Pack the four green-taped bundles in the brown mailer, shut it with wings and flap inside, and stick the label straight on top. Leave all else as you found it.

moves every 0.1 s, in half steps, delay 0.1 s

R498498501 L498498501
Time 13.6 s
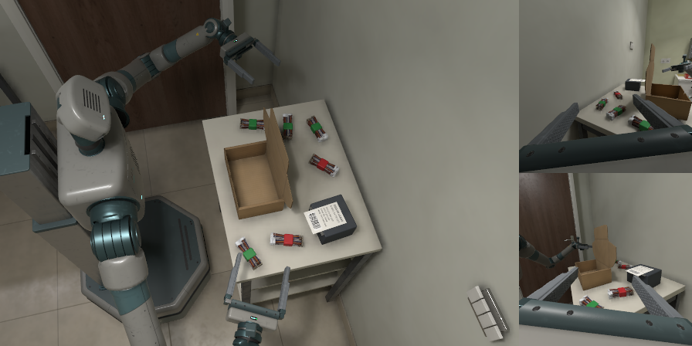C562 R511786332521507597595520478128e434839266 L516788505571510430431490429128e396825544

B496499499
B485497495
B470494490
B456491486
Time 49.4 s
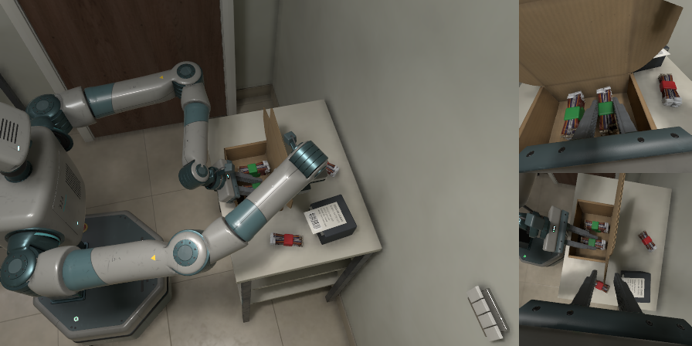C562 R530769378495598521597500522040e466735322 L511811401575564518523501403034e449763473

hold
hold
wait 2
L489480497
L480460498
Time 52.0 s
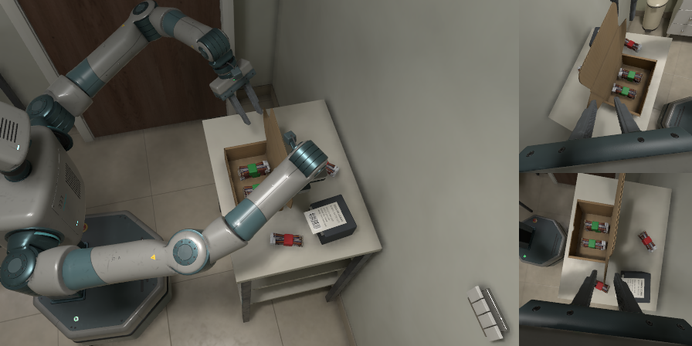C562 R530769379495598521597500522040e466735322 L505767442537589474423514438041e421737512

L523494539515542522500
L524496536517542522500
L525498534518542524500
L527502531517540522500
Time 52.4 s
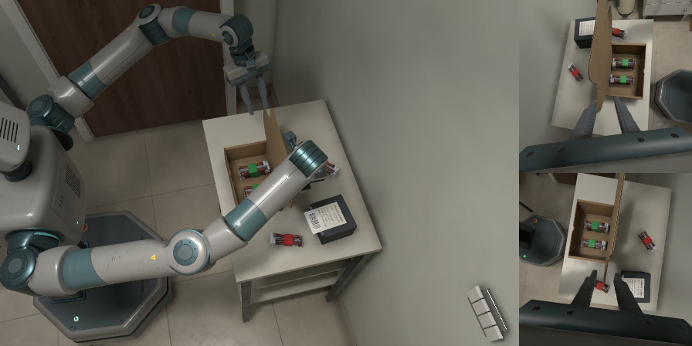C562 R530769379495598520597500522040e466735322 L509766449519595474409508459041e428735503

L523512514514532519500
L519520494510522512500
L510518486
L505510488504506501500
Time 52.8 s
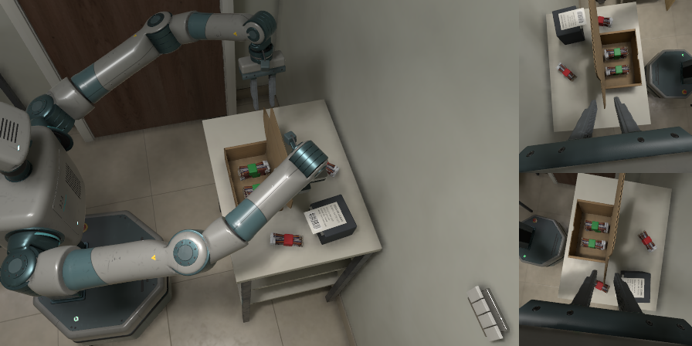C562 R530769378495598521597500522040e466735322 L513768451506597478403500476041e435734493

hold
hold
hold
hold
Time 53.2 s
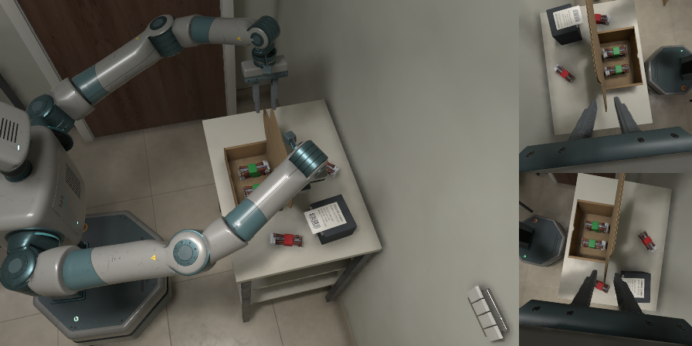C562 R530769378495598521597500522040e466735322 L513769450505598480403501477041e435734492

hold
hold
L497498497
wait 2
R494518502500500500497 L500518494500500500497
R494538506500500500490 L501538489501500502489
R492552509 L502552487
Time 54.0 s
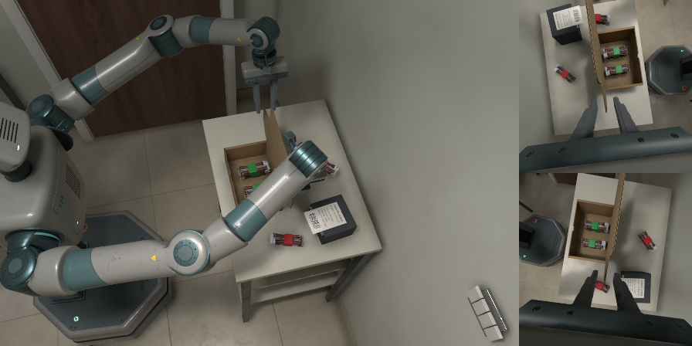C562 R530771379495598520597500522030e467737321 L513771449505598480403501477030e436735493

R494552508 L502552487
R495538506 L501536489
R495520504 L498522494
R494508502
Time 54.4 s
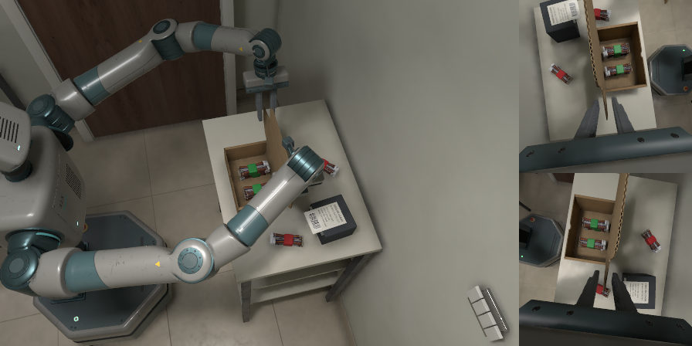C562 R529778380495598520597500522030e468741319 L514778448504598480403500477030e436739493

L497502499
hold
R497498499499500498470 L499498496499500498470
hold
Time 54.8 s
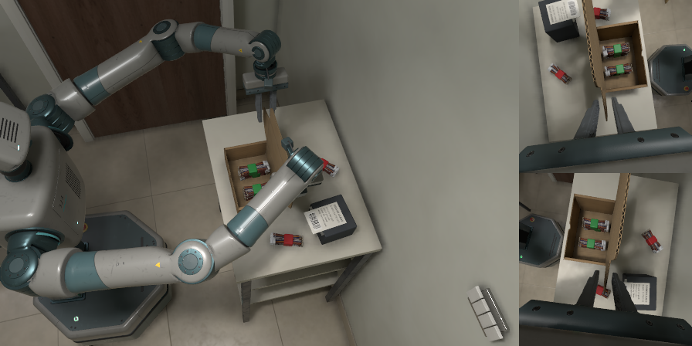C562 R529779381495598520597500522029e468742318 L514779448505598480403500477023e436739493

R497498499
R497498497500500500500
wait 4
R497498497
R496498495
hold
hold
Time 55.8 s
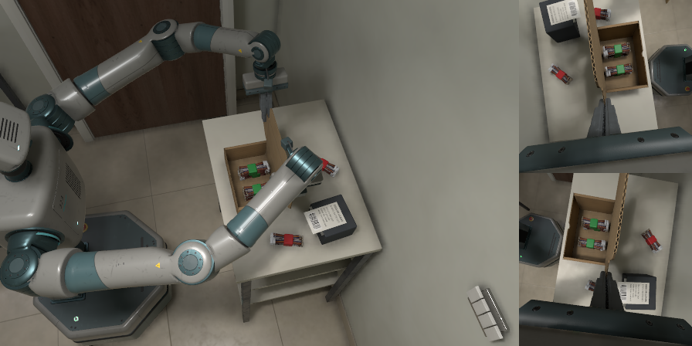C562 R529779380496598520597499522002e468742318 L514779447505598480403500477002e436739494

hold
R494498495500510500500 L494496500500492500500
R492498494500520500500 L491496499500482500500
R488498495500532500500 L489496497500468500500
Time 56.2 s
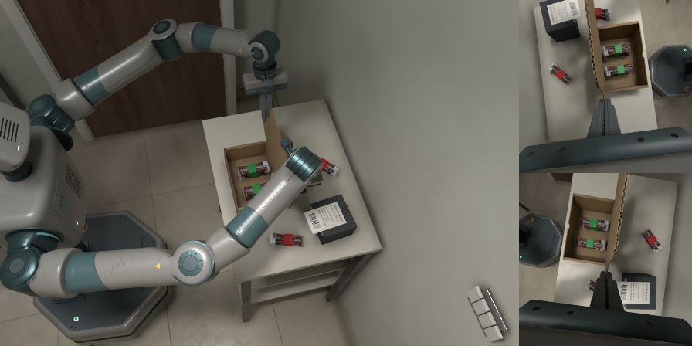C562 R529779380497598520598499519002e468742317 L514779447506598480403500474002e436739494

R486498494500542500500 L486498496500458500500
R484498495500548500500 L484498495500450500500
R482498497500552500500 L483498493500446500500
R482498497501554502500 L483496493500446500500e489488512
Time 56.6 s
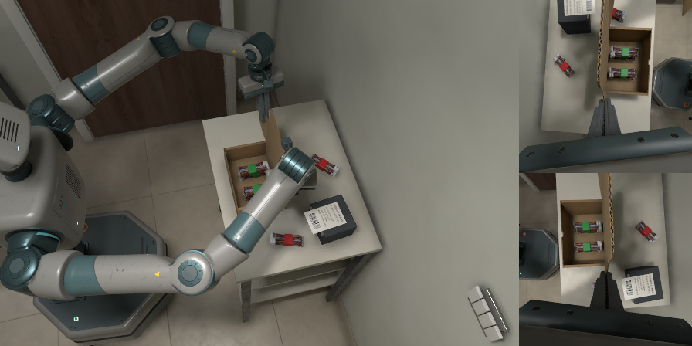C562 R527779380502598521600499495002e468743311 L512779446511598482412501452002e433739498

R481498500501556502500 L484496490498446501500
R481498500501556502500 L484496490498446501500
R482498502500554500500 L486496490500446500500
R482498504500554500500 L488496487500446500500
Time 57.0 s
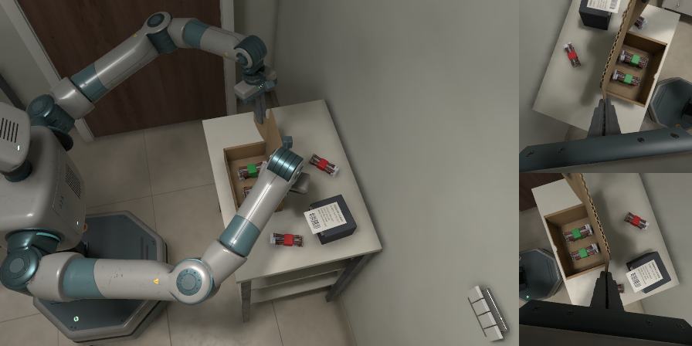C562 R524779380508598520594500466002e468744307 L510779445515598485430500429002e431737500

R484498503500554500500 L488498487500446500500
R485498505501554502500 L488498487500446500500
R483498507500554500500 L489498487500446500500
R483498507501554497500 L489498485499446498500
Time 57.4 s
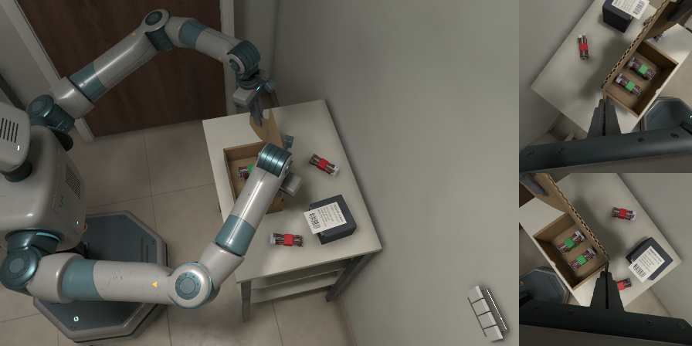C562 R522779382513598517581500441002e467743305 L508779443519598490453500412002e431735500

R482498508501552496500 L489498485501446496500
R479500507504552492500 L486500483499448492500
R479500507503552491500 L486500481501448489500
R480502509505552490500 L486502481500448487500
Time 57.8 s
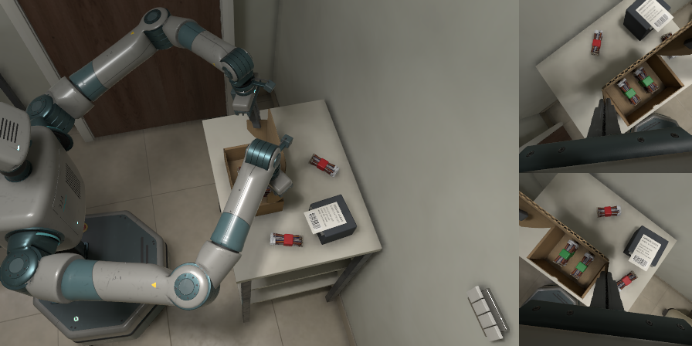C562 R520779383521597514560498420002e467743303 L507779441525597497480502402002e430733500

R480502509507552489500 L486502481498448488500e499484492
R480502510507552489500 L488502481498448488500
R480504510509550489500 L488502481498450486500
R478506509512542484500 L484506482498458482500
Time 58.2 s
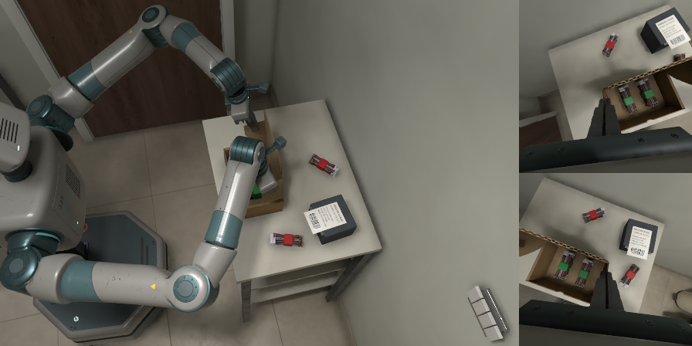C562 R517780385530595510536498407002e467742303 L505780438531595504509502400002e430730499

R474510504511534475500 L478510484500466473500
R470516499512522467500 L472516486505480463500
R467520494512510458500 L467520488508488458500
R464526493513504454500 L465526488510496453500
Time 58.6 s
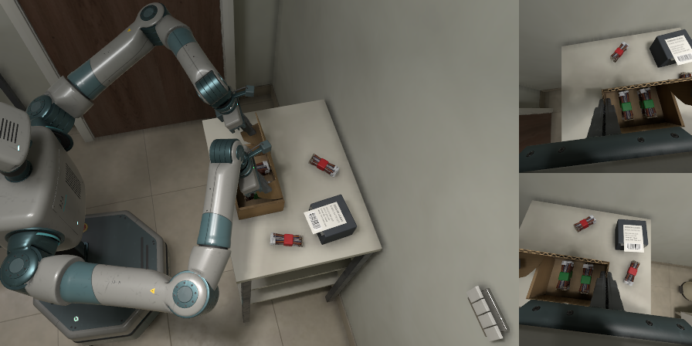C562 R513782385547587510521500402002e466745297 L502782436547588511523500403002e427730501

R465530490512500452500 L465530490512498452500
R466534492512500452500 L466534492512500452500
R468532493512500452500 L468534491512500452500
R473528494510500459500 L472528492510500459500
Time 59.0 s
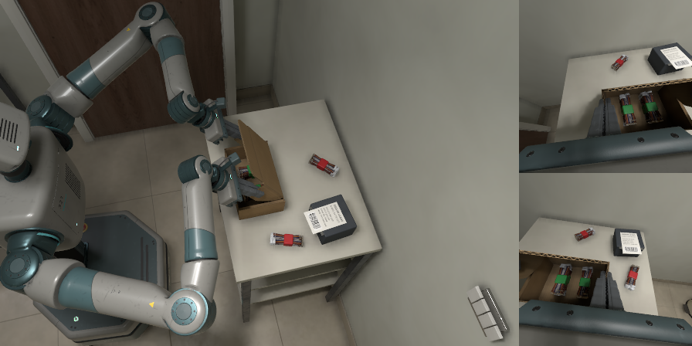C562 R508787384569570515521501402002e466751290 L497787435569570516524499403002e426734505

R478522497509500468500 L479524494507500468500e513526496
R485514499506500479500 L486514494504500480500
R491506499
L495502497
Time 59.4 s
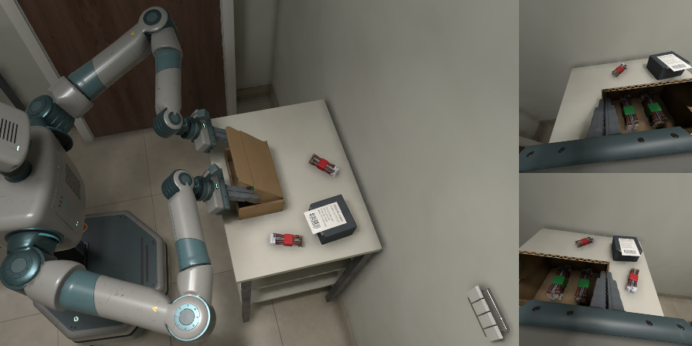C562 R506790383579559518521501402002e466756288 L494790434579559519524499403002e428737504

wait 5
R499498503500500500500
hold
hold
hold
R498498501500500500514
hold
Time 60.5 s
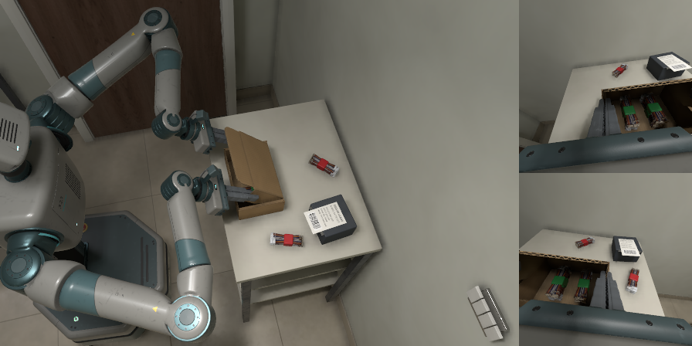C562 R506790383579559518521501402002e466756288 L494790434579559519524499403002e428737504

hold
hold
R491492497
R477482495
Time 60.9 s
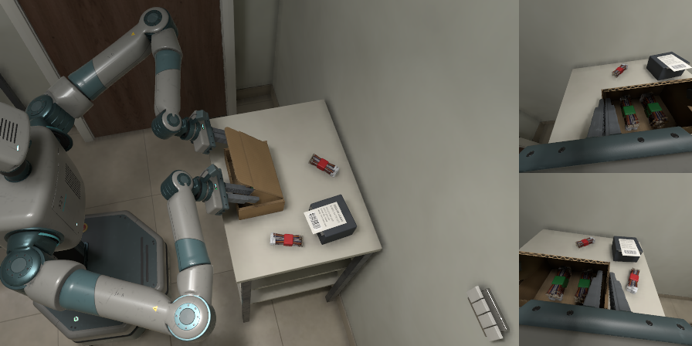C562 R506790384579559518521501402016e466756288 L494790434579559519524499403002e428737504

R460470492503500503500
R444460488509500510503
R439460492518502517506
R444468495525504526500e492490473
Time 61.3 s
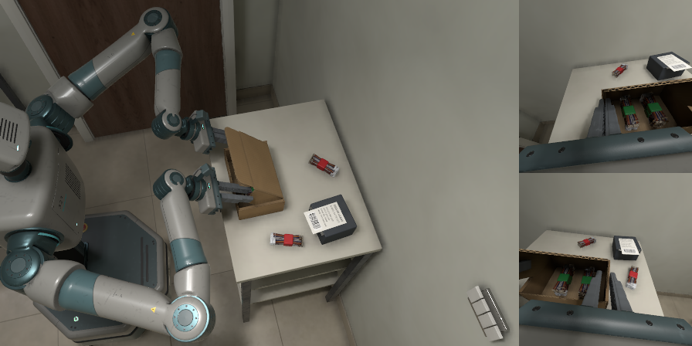C562 R499785383577561520521506402022e465754287 L494790434579559519524499403002e428737504

R452476501531504532504
R458480505534504535500
R460482506537504537504
R462480506537506537500
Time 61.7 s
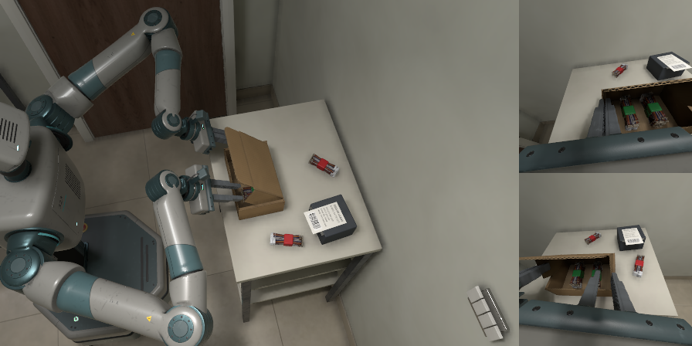C562 R492782383566569530515527405030e464754282 L494790434579559519524499403002e428737504

R463478508537506537503
R465476509537506537500
R466472511537506537500
R468466512537506537500
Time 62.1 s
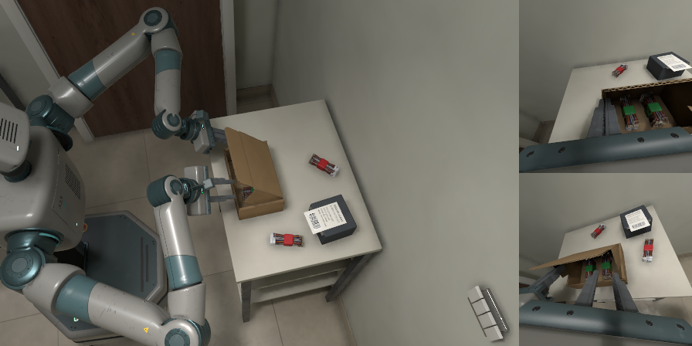C562 R486778385553573542505547412033e462758277 L494790434579559519524499403002e428737504

R471462513537506537503
R473458515537506537500e491520478
R476454516537508537500e491516480
R478452517537508538500
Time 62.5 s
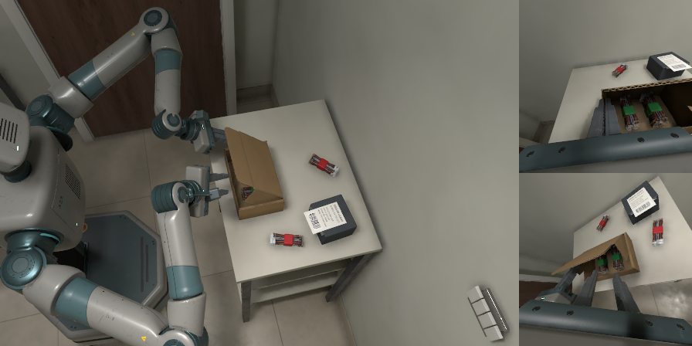C562 R482773387540573555491564423036e461760274 L494790434579559519524499403002e428737504

R483450518537508538500
R485452519537508537500
R490456520537508537500
R493462519535508537500
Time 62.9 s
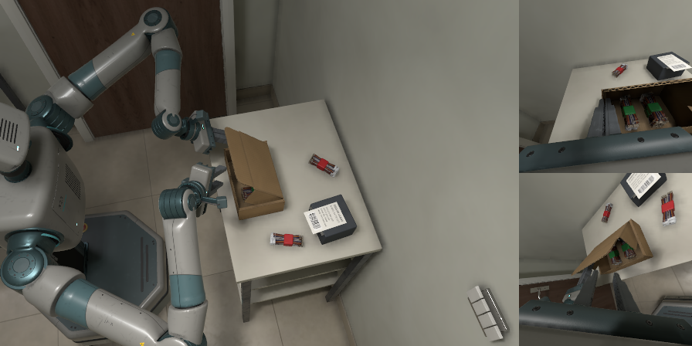C562 R480765390529567568473574438036e460764272 L494790434579559519524499403002e428737504

R500468519535508537500
R506474519535508537500
R510480520537508537500
R514488519537510537500
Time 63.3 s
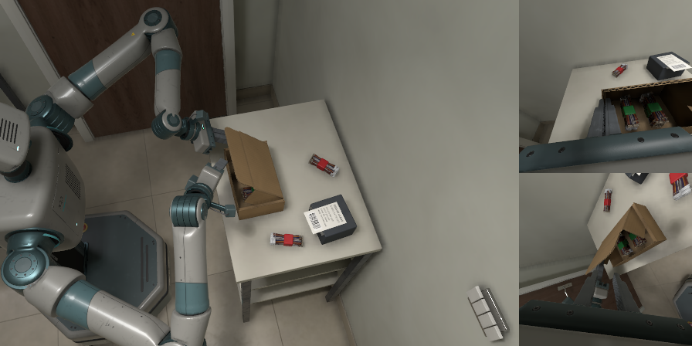C562 R480761393519558579455577454036e459770271 L494790434579559519524499403002e428737504

R518492517537510537500
R521496519535510537500
R523498520535508537500
R527504525532508536500
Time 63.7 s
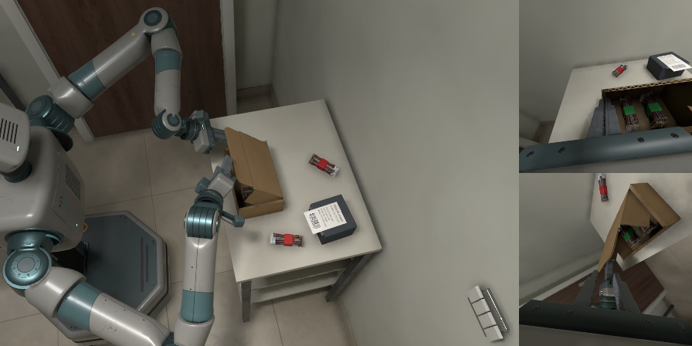C562 R484760396513545588438573472036e458780271 L494790434579559519524499403002e428737504

R529512531528506529497
R529524537
R527532540509502510495
R527536540
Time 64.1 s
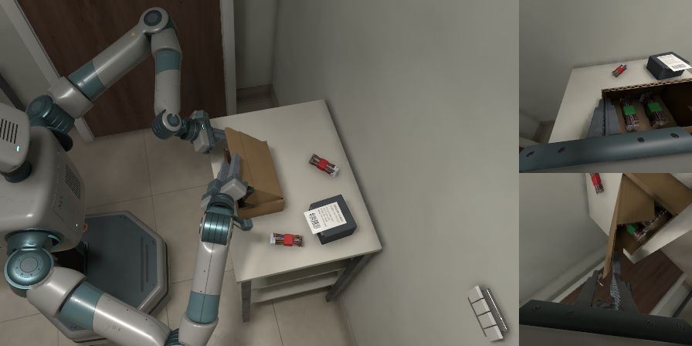C562 R489763401510536593428567482030e458788274 L494790434579559519524499403002e428737504

R521532533503502501500
R514522523
R506512513
hold
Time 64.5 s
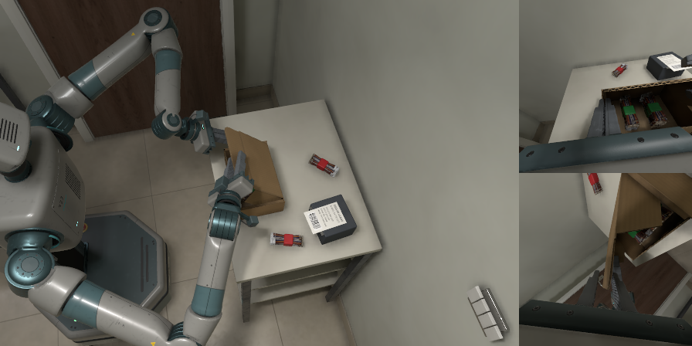C562 R492768405510535593427567483030e458791277 L494790434579559519524499403002e428737504

hold
hold
R497498499500500500470
hold
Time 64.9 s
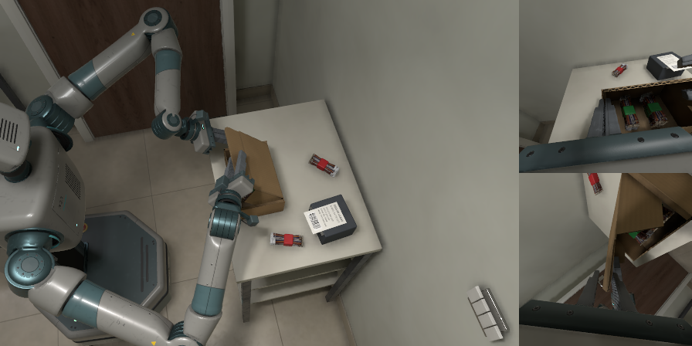C562 R492768406511535593428567483010e458792278 L494790434579559519524499403002e428737504

hold
hold
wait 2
L497500499500500500514
hold
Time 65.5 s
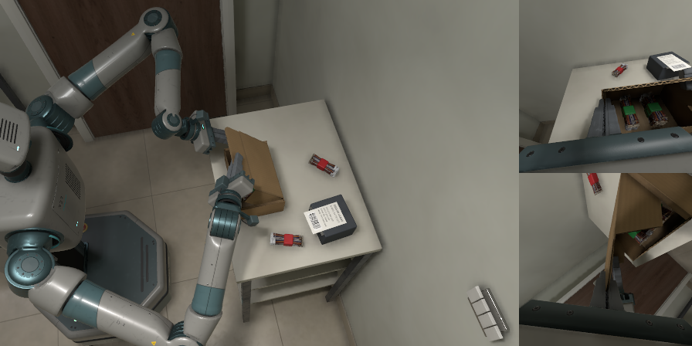C562 R492768406510535593427567483002e458792278 L494790434579559519524499403006e428737504

hold
hold
L491492499
L478482497
L460474492499504503509
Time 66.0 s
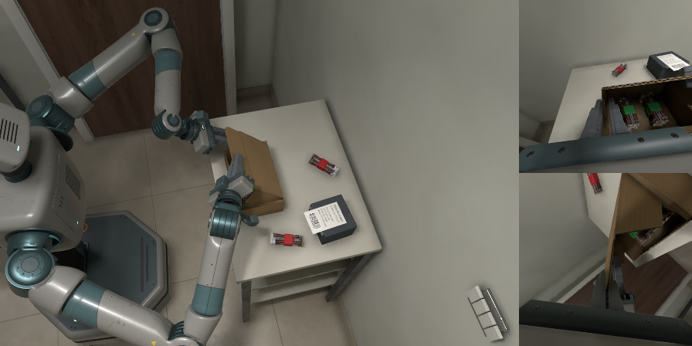C562 R492768406511535593428567483002e458792278 L493790434579559519524499403016e428737504

L441474485494510508500
L436484483490518516515
L440504483486526521500e450500554
L448520487483532526515
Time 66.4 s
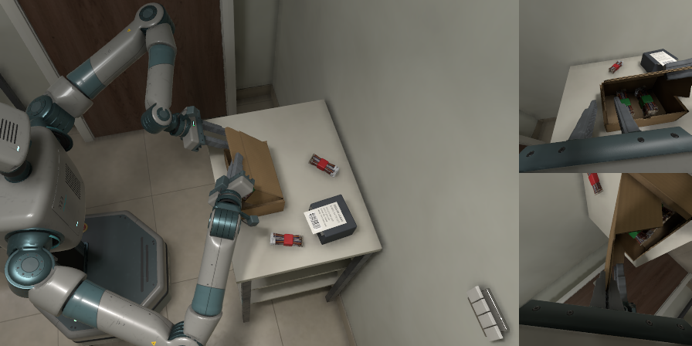C562 R492768406511535593428567483002e458792278 L485787432576564510516496401041e423734508

L452532488482536529500
L452532488482538531516
L454532487481538531500
R497500499501500496500 L457526489480538529514
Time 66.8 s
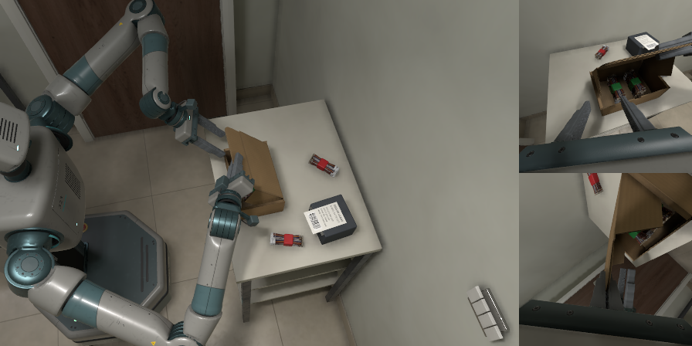C562 R492768406511535593428567483002e458791278 L477793430564576490498489401072e414738519

R497502497502500487500 L462518491480538529500
R494504495505500475500 L468502493479540528512
R492508494507500464500 L477484495477540526500
R490512495509500457500 L492456496476538522507
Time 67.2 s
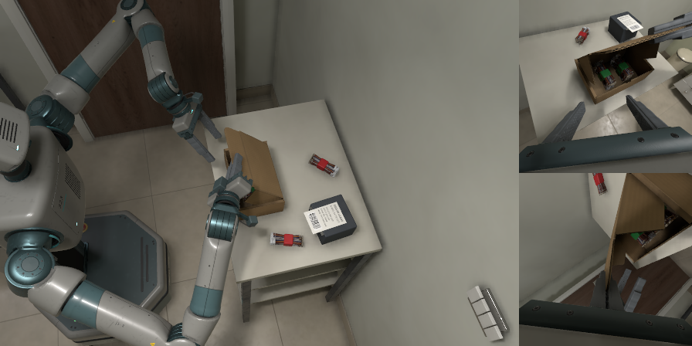C562 R491769406514531594435574485002e457794276 L472795429547583469480476405098e405743526

R490514495512500452500 L508426499473538519500e474504517
R490514495511500450500 L526398502471536513500
R491514497513500450500 L542378506471532509500
R492514496513500450500 L558372503470530505500
